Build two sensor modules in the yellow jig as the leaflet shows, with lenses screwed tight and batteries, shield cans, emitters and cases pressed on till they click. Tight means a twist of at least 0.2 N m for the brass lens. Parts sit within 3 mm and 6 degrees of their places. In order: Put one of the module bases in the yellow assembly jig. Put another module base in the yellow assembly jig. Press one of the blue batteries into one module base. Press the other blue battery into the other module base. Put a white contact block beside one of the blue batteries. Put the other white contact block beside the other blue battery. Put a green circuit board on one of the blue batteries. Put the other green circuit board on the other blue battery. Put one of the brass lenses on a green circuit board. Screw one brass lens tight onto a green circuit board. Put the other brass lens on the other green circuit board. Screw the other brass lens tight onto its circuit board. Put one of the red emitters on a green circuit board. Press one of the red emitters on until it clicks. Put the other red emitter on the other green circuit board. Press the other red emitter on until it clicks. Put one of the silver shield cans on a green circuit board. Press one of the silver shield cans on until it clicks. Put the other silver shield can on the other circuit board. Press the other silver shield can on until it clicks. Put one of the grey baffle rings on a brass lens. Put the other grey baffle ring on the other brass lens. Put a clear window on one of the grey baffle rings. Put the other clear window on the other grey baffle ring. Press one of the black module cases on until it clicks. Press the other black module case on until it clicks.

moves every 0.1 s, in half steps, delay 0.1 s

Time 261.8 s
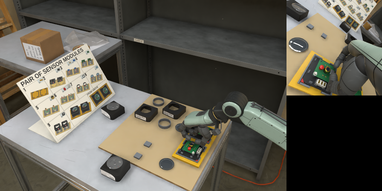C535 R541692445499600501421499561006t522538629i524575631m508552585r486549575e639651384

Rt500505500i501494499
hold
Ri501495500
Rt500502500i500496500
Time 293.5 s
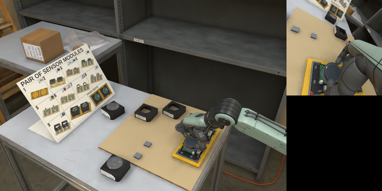C535 R539689441499600502447498585030t521522632i522590632m508553583r486550573e637652386

R502510500
hold
hold
hold
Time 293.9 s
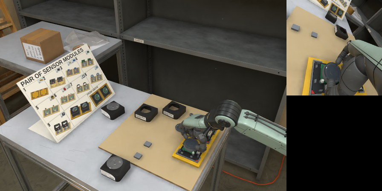C535 R539691441499600502447498585030t521523631i521590632m508553583r486550573e637652386

R500500500t500502500i500498500
R500498500t500501500i500499500
R498496500t500500501i500500501
R498494500t500499502i500501502
R500494500t499499502
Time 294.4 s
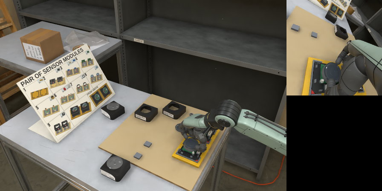C535 R539690441499600501447498585030t521523632i521590633m508553583r486550573e637652386

R500494500t499498503i499502503
R500490500t498497503i499503503m500500503r500499503
R500484500m500500505r500499505
R499482506500504500500m500500505r500499505
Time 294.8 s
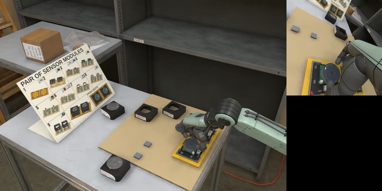C535 R539689441499600502447498585033t520520635i521593637m508552583r486549573e637652386

R497484515500510500500t501499500m500500503r500500504
R495492530500518500500m500500502r500500502
R492498543500526500500
R492500551500530500500
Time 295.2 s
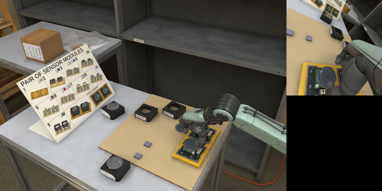C535 R538686446499600502456498590036t520518636i520594637m508552589r486549579e631651388

R491500556500534500500
R491500556502534500500
R491500556502534500500
R491506556500534500500
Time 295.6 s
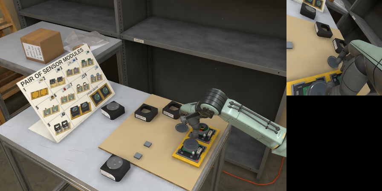C535 R537686457499600502477498597036t521518636i520594637m508552589r486549579e624651392

R490516554500532500500
R492528551501532498500
R493536547501530498500
R494530536502520500500
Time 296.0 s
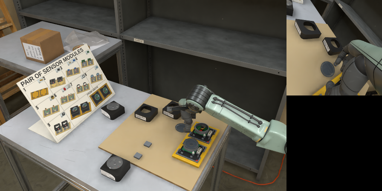C535 R535691470500600501506499600036t521518636i520594637m508552589r486549579e611647400

R497518521502512501500
R498508509
R500502502500502500500
hold
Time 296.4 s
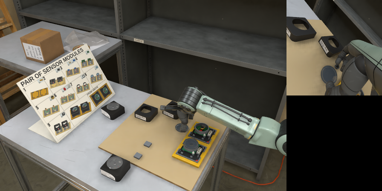C535 R534694475500600502514498599036t521518636i520594637m508552589r486549579e609647401

hold
R500504498t500499501i500501501
R500506498
R500510500
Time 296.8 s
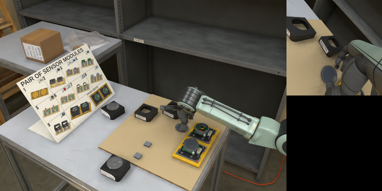C535 R534695475500600502514498599036t521518636i520594638m508552589r486549579e609647401

R500514500
R500516500
R500516500
R502516500
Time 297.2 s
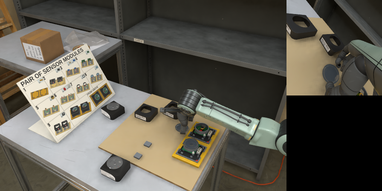C535 R534697475500600502514498599037t520517637i520595638m508552589r486549579e609647401

R502514500
R500508500
Rt500500501
hold
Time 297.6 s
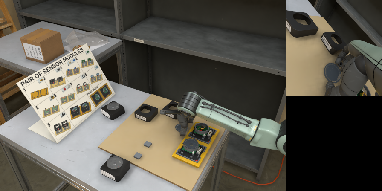C535 R534699475500600501514499599037t520518636i520595638m508552589r486549579e609647401

hold
Rt501504494i501496494
R500510502t502507492i502493492
R500510502t502510493i502491493
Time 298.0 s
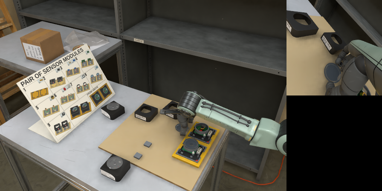C535 R534700474500600501514499599035t520519636i521594637m508552589r486549579e609647401

R500504500t500500502i500500501
Rt499501503i500497502m500500498r500500499
R502506500m500500496r500500497
Rt500503499i500496499r500500496
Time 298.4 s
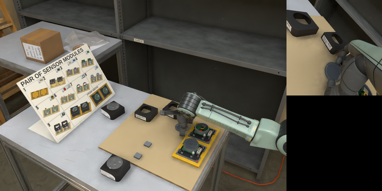C535 R534700475500600502514498599030t521522633i522590633m508552588r486549579e609647401

Rm500500496
R502500500r500501497
R501486498
R500464498
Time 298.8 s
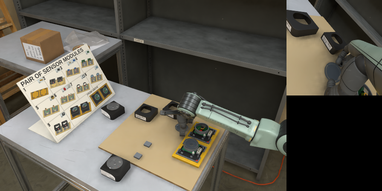C535 R534700475500600502514498599030t521522632i521590633m508552584r486549575e609647401

R502446500
R513448495
R528458487500502500500
R552474475
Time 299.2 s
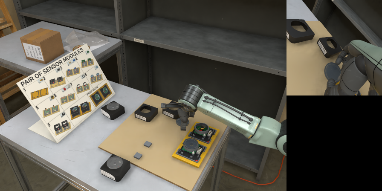C535 R535691474500600502514498599030t521522632i521590633m508552583r486550574e610647401

R572488464500504498500
R573498464500504498500
R563502470
R539508482500502500500
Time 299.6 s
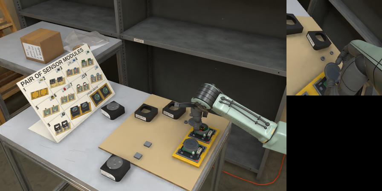C535 R550687466500600502517498599030t521522632i521590633m508552583r486550574e624651393

R517512492
hold
R500502500500500498500
hold
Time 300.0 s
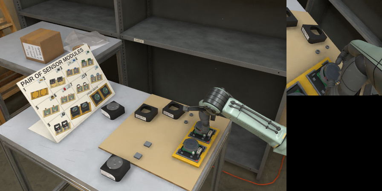C535 R554689465500600502517498598030t521522632i521590633m508552583r486550574e626651392

R500500500
hold
R498502500
R499504502
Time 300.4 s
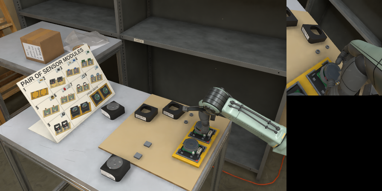C535 R554689465500600502517498598030t521522632i521590633m508552583r486550574e626651392

R498508500
R500510500
R502510500
R502508500
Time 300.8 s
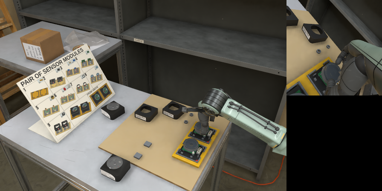C535 R554690465501600502517498598030t521522632i521590633m508552583r486550574e626651392

R500506500
hold
hold
R500502500t500502500i500497499m500500499
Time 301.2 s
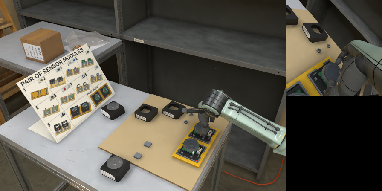C535 R554691465500600502517498598030t521522631i521590633m508552583r486550574e626651392

R500498500t500501500i500499500
Rt500500501i500500501m500500501
R500496500t499499502i499501502m500500501
R500494500i499502502
R500492500t498498503i499502503
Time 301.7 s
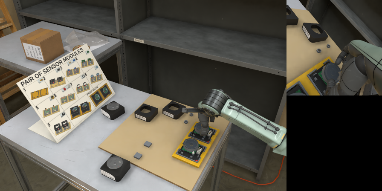C535 R554690465501600502517498598030t521522632i521590634m508552584r486550574e626651392

R500492500t499498503i500502503m500500503r500499503
R500490500t499498503i499502502m500500504r500499504
R500490500i500501501m500500504r500499505
R500490500t501499500m500500503
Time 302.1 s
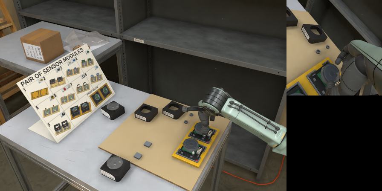C535 R554688465500600502517498598035t519519636i520593638m508552587r486549577e626651392

hold
R500498500r500500501
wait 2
Rt500499501i499502501
Rt501493506i499509507
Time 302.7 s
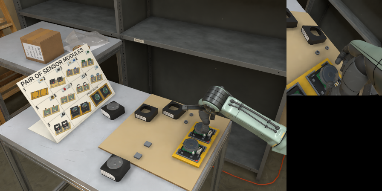C535 R554687465500600502517498598035t520519636i521594638m508552589r486548580e626651392

Rt503483511i499520511
Rt500476510i500522509
Rt497477505i501516504
Rt499486501i501510500
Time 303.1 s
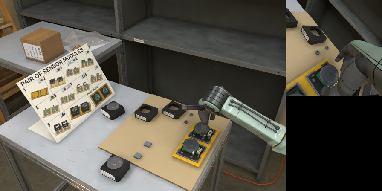C535 R554687465501600502517498598069t522497648i519618649m508552589r486548580e626651392

Rt499494499i500505499
hold
hold
hold
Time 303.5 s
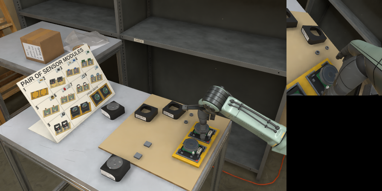C535 R554687465501600502517498598082t520488648i520624649m508552589r486548580e626651392

hold
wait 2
R499490502500502500500t500508502i500497501
R494482510500504500500t500510501i500494501
R480482529500510500500t500509501i500491501
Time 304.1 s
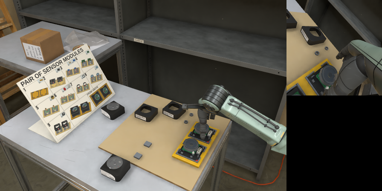C535 R554686465500600502518498598078t520491648i520623649m508552589r486548580e625651392

R465486550498518500500t500505500
R451492570498526500500t500504500i500495500
R442496582500532500500t500505501i500495501
R442498582500532500500t500515501i500486502m500500497r500500497
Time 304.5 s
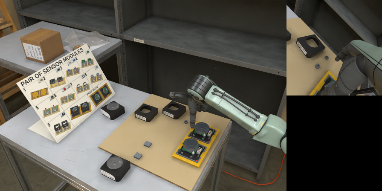C535 R545684478500600501534499594065t520499649i520614650m508552589r486548580e612648401

R447498577500528500500t500502500i500497500m500500501r501500500
R454500567500526500500t500507500i500493500m500500499r500500498
R461502559500524502500t500493499i500507499m500500502r500500502
R461506553500520502500
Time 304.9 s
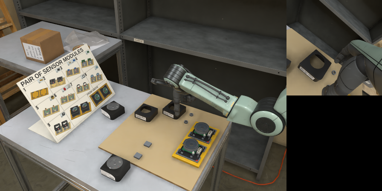C535 R534684494501600500554500584052t520507649i520605651m508552588r487548578e593637416

R467510543500516502500i500506499
R477514532502512501500
R488510519502506501500
hold
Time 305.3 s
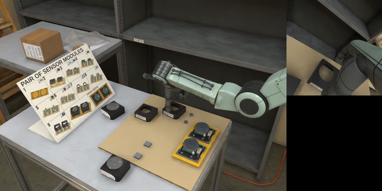C535 R528686503501600500563500578061t520501649i520612650m508552590r487548580e582626425

R500500498500500500500
hold
R500500500
hold
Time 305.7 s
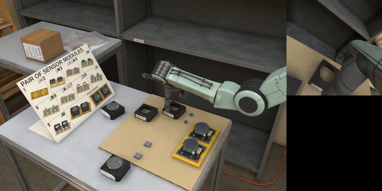C535 R528686503500600500563500577062t520501649i520612650m508552590r487548580e581625426

R500502500
R500506500
hold
R500504500
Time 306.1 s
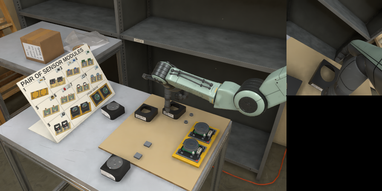C535 R528687503500600500563500577062t520501649i520612650m508552590r487548580e581625426

R500510500
R500518500
R500518500
R500516500
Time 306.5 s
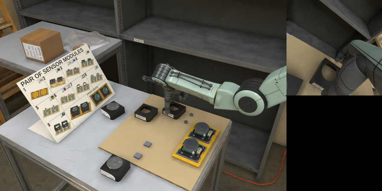C535 R528690503501600500563500577062t520501649i520612650m508552590r487548580e581625426

R500516498
R500516498
R500510500
hold
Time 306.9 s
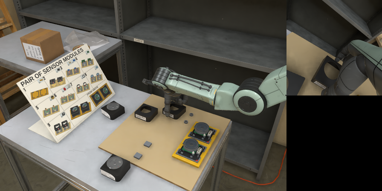C535 R528694503500600500563500577062t520501649i520612650m508552590r487548580e581625427

hold
Rt500502500i500498500
Rt500505500i500494500
Rt500506500i500494500
Rt500505500i500494500
Rt500505500i500494500
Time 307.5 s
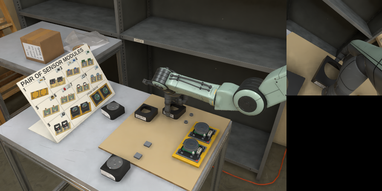C535 R528694503500600500563500577055t520505649i520607650m508552590r487548580e581625427

Rt500503500i500496500
Rt500515500i501484500m500500498r500500497
Rt501528498i502473498m500499496r500500496
Rt502534496i503467496
Rm500500496r500500496
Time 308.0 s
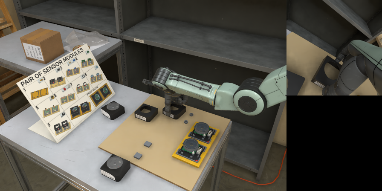C535 R528694503500600500563500577050t520508649i519603650m508552587r487548577e581625427

Rt502535495i504466495m500500496
Rm500500496r500500497
Rm500500496r500501497
hold
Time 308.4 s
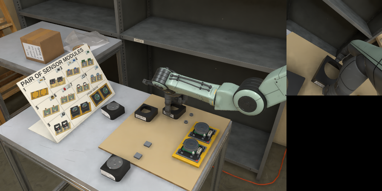C535 R528694503500600500563500577049t520509649i520603650m508552582r487548573e581625427

Rm500500496r500501497
R500492500
R500482500m500501497r500501497
R506466490
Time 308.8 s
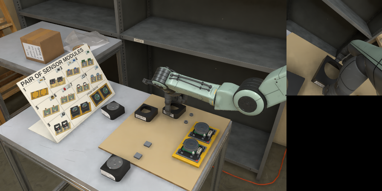C535 R528693503500600500563500577049t520509649i520603650m508552577r487550570e581625427

R512452481500498500500
R524452465500496500500m500501499r500501499
R533460451500496500500
R541470439500496500500
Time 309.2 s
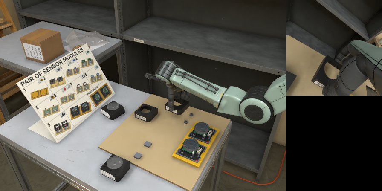C535 R532683498500600500562500579050t520509649i520603650m508553576r487551567e585630422

R547482429500494498500
R552494419498492499500
R556498416498492499500
R556500416500492498500
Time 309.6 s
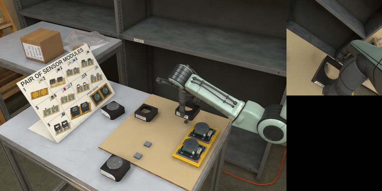C535 R542679481499600500558500582050t520509649i520603650m508554576r487551567e597640411

R553502421500492498500
R547504431498494499500
R533504451498496499500
R518506471
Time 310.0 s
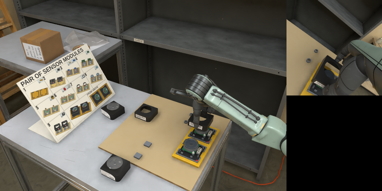C535 R553679465500600501553500585050t520509649i520603650m508554576r487551567e612648399

R505510488
R501514498
hold
hold
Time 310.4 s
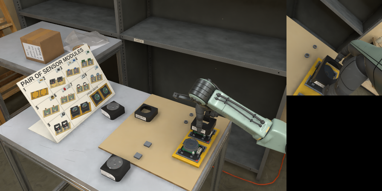C535 R554681463500600500553500585050t520509649i520603650m508554576r487551567e615649397

hold
Rt503534495i502466495
R500500500
R500504500
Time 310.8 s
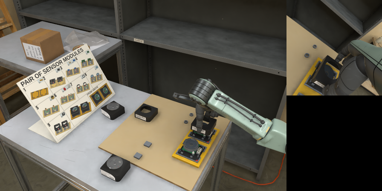C535 R554681463500600500553500585050t520509649i519603650m508554576r487551567e615649397

R502508500500502500500
R502510500
R500512500
R500516500
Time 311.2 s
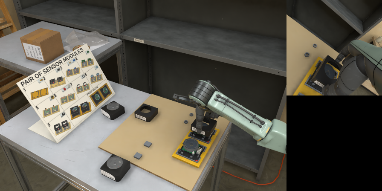C535 R554683463500600500554500584050t521509649i518603650m508554576r487551567e615649397

R500518500
R500518500
R500514498
R500512498
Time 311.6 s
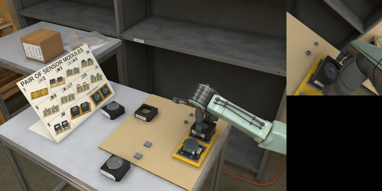C535 R554687463500600500554500584050t521509649i518603650m508554576r487551567e616649396

R500510500t501534496
R500510500
R500508500
R502506500
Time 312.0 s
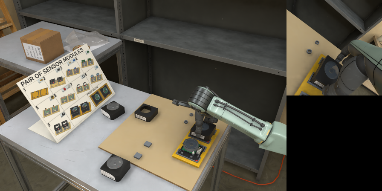C535 R554689463500600500554500584050t520509649i518603650m508554576r487551567e616649396

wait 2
R500508500500500500500t501541493i505460493
R500510500t503551488i507450488
R501514498t503553487i507448487
R502518500i507448487
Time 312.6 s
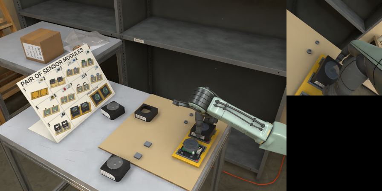C535 R554690463500600500554500584050t520509649i519603650m508554576r487551567e616649396

R502520500
R504522499t504552487
R504524499
hold
